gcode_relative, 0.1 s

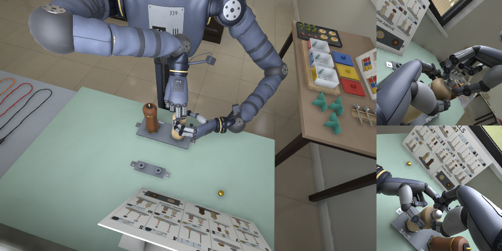R 379 64 184, 0 -1 -100, 100 -2 0, 25, tips 15 26 125, 25 66 126, 7 67 126, -10 42 59, -22 40 54. L 382 67 150, -50 -87 0, -87 50 0, 46, tips 15 -15 124, 24 -76 125, 6 -77 125, -10 -43 56, -22 -42 51. Base. Camera 788 42 711, -55 8 -83, 1 100 9

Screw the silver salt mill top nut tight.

T1 G91 G1 X0.1 Y-0.2 Z0.4 A0.1 B0.0 C11.7 S24.6
T2 G91 G1 X0.0 Y0.0 Z0.0 A0.0 B0.0 C0.0 S31.6
